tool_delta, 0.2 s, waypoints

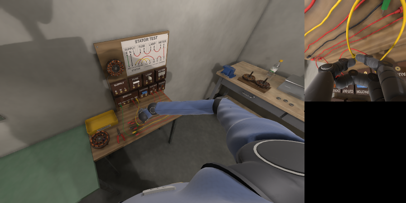R -65 829 684, 0 67 74, -99 -13 11, 0, tips 0 -10 173, 15 10 173, -15 -25 120. Base. Head -20 45. Camera 931, 0 72 70, 100 0 0

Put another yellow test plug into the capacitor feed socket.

R472490520505494482500t500518489i500480489m500500500 B500500500
